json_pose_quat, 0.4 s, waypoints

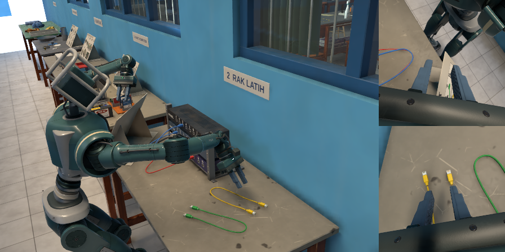R 550 -438 897, 18 -54 -82, -96 -30 -2, 29. L 320 246 1135, -46 -45 -76, -70 71 1, 34. Base. Camera -235 -1445 1742, 44 80 -41, 86 -51 -7
{"right": {"position": [0.550, -0.438, 0.897], "rotation": [0.169, 0.766, -0.569, 0.245], "gripper": 0.029}, "left": {"position": [0.320, 0.246, 1.135], "rotation": [0.319, 0.356, -0.869, 0.127], "gripper": 0.034}, "base": [0.000, 0.000, 0.000]}

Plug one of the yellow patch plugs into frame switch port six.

{"right": {"position": [0.613, -0.472, 0.846], "rotation": [0.171, 0.778, -0.553, 0.245]}}
